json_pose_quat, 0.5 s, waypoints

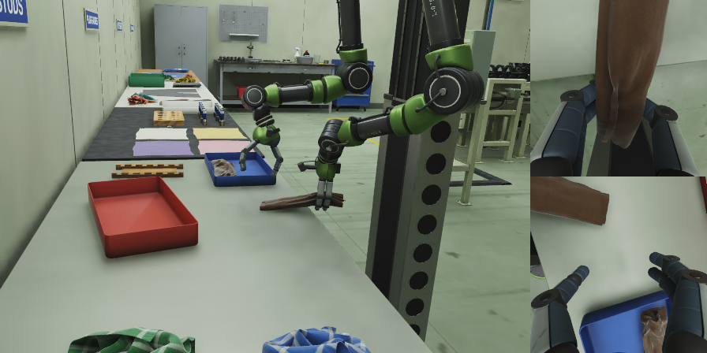R 332 -154 908, 26 32 -91, 97 -9 24, 84, tips 0 -51 146, 12 50 147, -12 50 147. L 171 8 842, 5 -2 -100, -22 -98 1, 6, tips 0 12 146, 12 -11 147, -12 -10 147. Base. Camera 637 1257 1316, -22 -93 -29, -98 21 4
{"right": {"position": [0.332, -0.154, 0.908], "rotation": [0.028, -0.709, -0.673, -0.209], "gripper": 0.084, "thumb": [0.000, -0.051, 0.146], "index": [0.012, 0.050, 0.147], "middle": [-0.012, 0.050, 0.147]}, "left": {"position": [0.171, 0.008, 0.842], "rotation": [0.006, 0.994, -0.108, 0.026], "gripper": 0.006, "thumb": [0.000, 0.012, 0.146], "index": [0.012, -0.011, 0.147], "middle": [-0.012, -0.010, 0.147]}, "base": [0.000, 0.000, 0.000]}

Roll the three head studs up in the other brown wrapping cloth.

{"right": {"position": [0.332, -0.154, 0.907], "rotation": [0.027, -0.708, -0.674, -0.209], "gripper": 0.085}, "left": {"position": [0.185, 0.047, 0.844], "rotation": [0.010, 0.972, -0.228, 0.063], "gripper": 0.002, "thumb": [0.000, 0.009, 0.145], "index": [0.012, -0.009, 0.146], "middle": [-0.012, -0.010, 0.146]}, "base": [-0.001, 0.000, 0.000]}
